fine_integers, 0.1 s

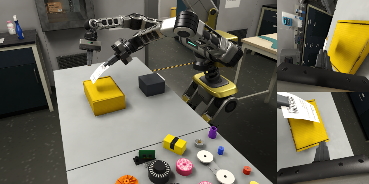R 649 -138 171, 25 47 -85, 97 -7 24, 0. L 581 -14 200, 87 5 -50, -49 -3 -87, 0. Base. Camera 765 967 623, -29 -81 -51, -94 35 -2
64923,-13790,17052,-20369,-20199,-7870,0,58118,-1350,19972,-16188,15236,-8840,0,0,0,0

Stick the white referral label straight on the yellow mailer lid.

64941,-13795,17034,-20369,-20197,-7867,0,58455,-1442,17129,-16194,15256,-8818,0,10,0,0
